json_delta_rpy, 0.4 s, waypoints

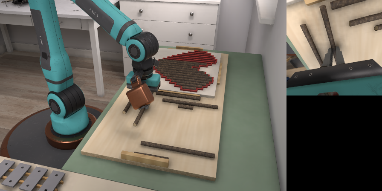R 416 -293 32, 0 0 -100, 94 -35 0, 12. Camera 372 -1155 603, 4 85 -52, 100 -6 -2

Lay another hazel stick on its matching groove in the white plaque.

{"arm": {"position": {"x": 13.0, "y": 21.2, "z": 36.1}, "rotation": {"roll": -0.1, "pitch": 1.0, "yaw": 5.6}, "grip": 0.00}}
